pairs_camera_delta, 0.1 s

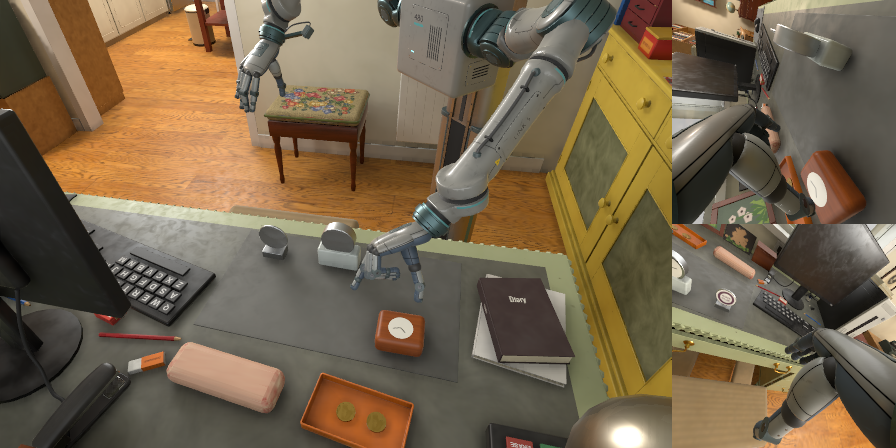R -176 -314 1007, 3 75 67, -61 54 -58, 93, tips 15 -10 122, 21 103 119, 4 105 123, -13 105 119, -28 101 98. L 88 118 709, -9 99 14, 98 12 -19, 65, tips 15 10 122, 15 -104 118, 6 -36 86, -9 -31 78, -18 -33 70. Camera 1410, -3 -75 -66

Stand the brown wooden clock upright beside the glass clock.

R: position x=+0 y=+0 z=+0 rotation rx=+0.0 ry=+0.0 rz=-0.1 | L: position x=+13 y=+30 z=-17 rotation rx=+8.5 ry=+1.0 rz=-1.5 thumb thumb_x=+0 thumb_y=+0 thumb_z=+0 index index_x=+0 index_y=+0 index_z=+0 middle middle_x=+0 middle_y=+0 middle_z=-1 ring ring_x=+0 ring_y=+0 ring_z=-1 little little_x=+0 little_y=+0 little_z=+1
